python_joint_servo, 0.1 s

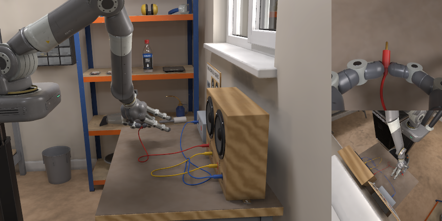R joints 17 56 42 131 4 -21 25, 469 304 70, 25 57 -78, 95 -28 10, 5, tips 0 -16 157, 30 125 156, 0 12 160, -30 125 156. Torso joints 834. Camera 500 -1142 537, 5 96 -26, 100 -6 -3
arm.servo_j([0.302, 0.970, 0.728, 2.291, 0.065, -0.372, 0.437])
arm.gripper.move(0.005)
arm.move_thumb(0.000, -0.016, 0.157)
arm.move_index(0.030, 0.125, 0.156)
arm.move_middle(0.000, 0.012, 0.160)
arm.move_ring(-0.030, 0.125, 0.156)
torso.move(0.834)

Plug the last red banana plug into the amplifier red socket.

arm.servo_j([0.154, 0.866, 0.653, 2.272, 0.268, -0.376, 0.509])
arm.gripper.move(0.000)
arm.move_thumb(0.000, -0.003, 0.150)
arm.move_index(0.030, 0.128, 0.154)
arm.move_middle(0.000, -0.009, 0.146)
arm.move_ring(-0.030, 0.128, 0.154)
